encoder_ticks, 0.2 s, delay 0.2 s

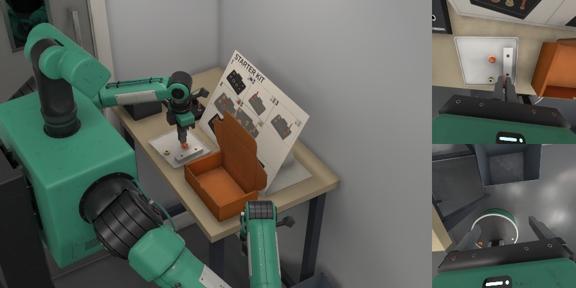R joints 32 41 -56 113 -132 95 -123, 460 -198 4, 0 0 -100, 0 -100 0, 110. L joints 33 46 -38 108 56 -103 33, 528 309 85, 0 1 -100, -13 -99 -1, 5. Torso joints 745. Base. Camera -272 -1095 1436, 42 63 -65, 83 -56 0
2407,2515,1406,3334,550,3129,648,110,2418,2573,1613,3275,2684,875,2418,5,745,0,0,2048

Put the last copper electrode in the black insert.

2406,2515,1406,3333,550,3128,648,110,2499,2618,1599,3146,2739,910,2303,0,746,0,0,2048
